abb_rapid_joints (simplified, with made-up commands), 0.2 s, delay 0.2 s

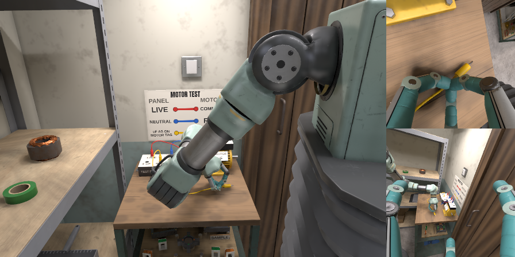R joints 44 36 -1 107 -91 99 -135, 450 -157 519, 3 100 -9, 95 -6 -29, 142, tips 0 -82 147, 71 41 147, -71 41 147. L joints -2 37 4 98 90 -102 152, 391 359 19, 20 -37 -91, 43 -80 42, 0, tips 0 4 134, 7 -3 135, -7 -3 134. Torso joints 492. Base. Camera -415 251 558, 91 24 -35, 25 -97 -2
T_ROB_R: MoveAbsJ [43.9,35.7,-1.4,107.3,-90.5,99.0,-135.4], v10, fine, tool0;
T_ROB_R: g_MoveTo 142.1;
T_ROB_R: Set_thumb [0.0,-81.8,146.7];
T_ROB_R: Set_index [70.7,40.8,146.7];
T_ROB_R: Set_middle [-70.7,40.8,146.7];
T_ROB_L: MoveAbsJ [-1.6,36.8,3.7,97.9,90.1,-101.7,151.5], v10, fine, tool0;
T_ROB_L: g_MoveTo 0.0;
T_ROB_L: Set_thumb [0.0,4.2,133.6];
T_ROB_L: Set_index [6.6,-2.8,134.5];
T_ROB_L: Set_middle [-6.7,-3.0,134.5];
Set_torso [492.3];
Set_base [0.0,0.0,0.0];

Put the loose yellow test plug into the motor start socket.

T_ROB_L: MoveAbsJ [-1.5,39.7,3.1,101.4,93.2,-103.2,156.0], v80, fine, tool0;
T_ROB_L: g_MoveTo 33.7;
T_ROB_L: Set_thumb [0.0,-19.5,109.8];
T_ROB_L: Set_index [-24.5,13.8,95.8];
T_ROB_L: Set_middle [24.1,13.7,95.7];
Set_base [-0.1,-0.1,0.0];
